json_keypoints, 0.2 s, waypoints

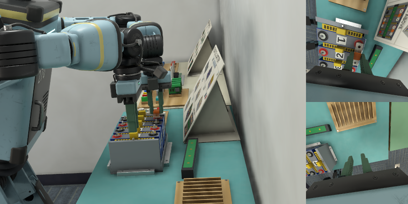R 376 -330 208, 0 -2 -100, -10 -99 2, 24. L 435 30 140, 1 1 -100, 100 -9 0, 20. Base. Camera 440 -1474 572, -1 97 -26, 100 -1 -9
{"right": {"points": [375.2, -328.1, 327.7, 377.8, -308.2, 207.3, 373.3, -352.2, 208.1]}, "left": {"points": [434.7, 29.5, 260.1, 455.3, 28.6, 140.2, 415.4, 32.4, 140.0]}, "base": [0.0, 0.0, 0.000]}

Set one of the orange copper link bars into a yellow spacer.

{"right": {"points": [375.3, -328.2, 327.5, 377.9, -308.3, 207.2, 373.3, -352.3, 207.9]}, "left": {"points": [432.4, 26.8, 250.1, 452.2, 27.9, 130.4, 416.6, 31.6, 129.9]}}
